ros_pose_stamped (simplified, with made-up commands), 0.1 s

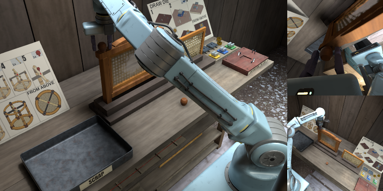R 627 127 308, 0 2 -100, -42 -91 -1, 43. Base. Camera -98 618 779, 58 -52 -63, -67 -74 0
pose: {position: {x: 0.6274, y: 0.1270, z: 0.3083}, orientation: {x: -0.977, y: 0.213, z: 0.002, w: 0.008}}
gripper: {position: 0.0425}
base: {forward: 0.0000, left: 0.0000, turn_left: 0.000}

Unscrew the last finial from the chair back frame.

pose: {position: {x: 0.6249, y: 0.1333, z: 0.3073}, orientation: {x: -0.933, y: 0.359, z: 0.001, w: 0.008}}
base: {forward: -0.0001, left: 0.0000, turn_left: 0.000}
